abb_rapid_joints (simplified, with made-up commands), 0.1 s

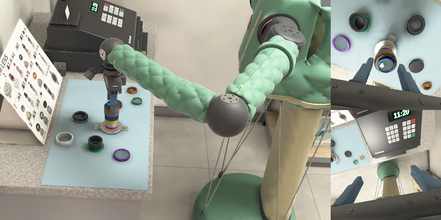R joints 125 38 -93 107 -58 99 -109, 637 -88 471, 0 0 -100, 0 -100 0, 110. L joints 104 68 -105 119 93 -85 66, 662 381 118, 0 0 -100, 28 -96 0, 56. Torso joints 728. Camera 501 1866 1214, -2 -80 -60, -100 -4 8
T_ROB_R: MoveAbsJ [125.3,37.8,-93.0,107.3,-58.0,99.2,-108.6], v10, fine, tool0;
T_ROB_R: g_MoveTo 110.0;
T_ROB_L: MoveAbsJ [103.6,68.4,-105.2,118.6,92.6,-85.1,65.5], v10, fine, tool0;
T_ROB_L: g_MoveTo 56.3;
Set_torso [728.1];

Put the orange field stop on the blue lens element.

T_ROB_L: MoveAbsJ [104.1,68.5,-104.7,118.7,93.3,-85.8,65.3], v40, fine, tool0;
